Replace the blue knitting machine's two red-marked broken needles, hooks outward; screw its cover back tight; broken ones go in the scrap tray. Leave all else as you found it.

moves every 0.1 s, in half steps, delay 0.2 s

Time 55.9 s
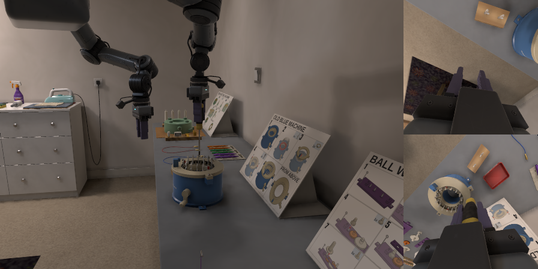C513 R500551532500600500550500587030e503458464 L442571546501600500548499413035e385484589

R500500497500608500500e503502497
R500500497500610500500e501500499
R500498500500608500500e500502500
R499500501499604501500e499500501
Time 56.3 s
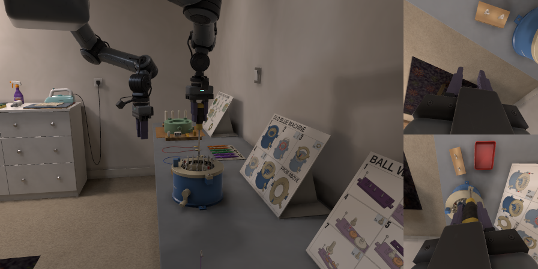C513 R500551532500600500598500520030e503458463 L442571546501600500548499413035e385484589

R500508500499580501500
R500512500500548500500
R499510499500522500500
hold
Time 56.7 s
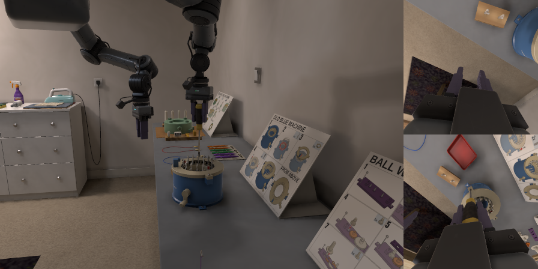C513 R500552532500600500592500461030e502459463 L442571546501600500548499413035e385485589

hold
R496504499500454500500e502486504
R496504499500410500500
R499504501499396501500
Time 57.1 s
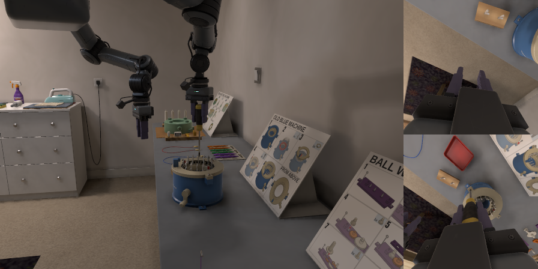C513 R500552532500600500596500472030e502458464 L442571546501600500548499413035e385484589

R499504501499392501500
R500506497501392501500e504472504
R500506497501392501500
R497506497501392499500
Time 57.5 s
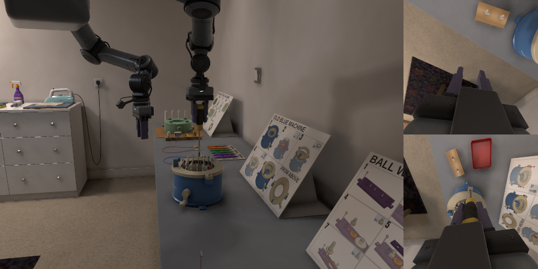C513 R500552533499600500587501549030e503452466 L442571546501600500548499413035e385484589

R496506499500392497500
R499506499501392499500
R500506500500392500500e491466513
R499506499501392499500
